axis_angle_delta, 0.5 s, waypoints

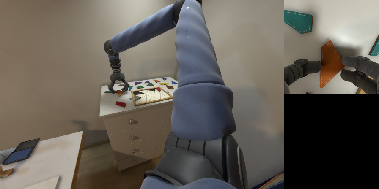R 698 -500 25, -1 -2 -100, -39 -92 2, 37, tips 0 -31 159, 15 29 160, -15 29 160. Base. Head -51 32. Camera 112 -76 433, 53 -66 -53, -78 -63 0

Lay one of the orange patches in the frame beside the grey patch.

position: -7.6 -4.3 1.6; rotation: 0.00 0.00 -1.00 48.5; gripper: 2.2; thumb: 0.0 0.5 -0.2; index: 0.0 -0.3 -0.1; middle: 0.0 -0.4 -0.1
base: 0.0 0.0 0.0
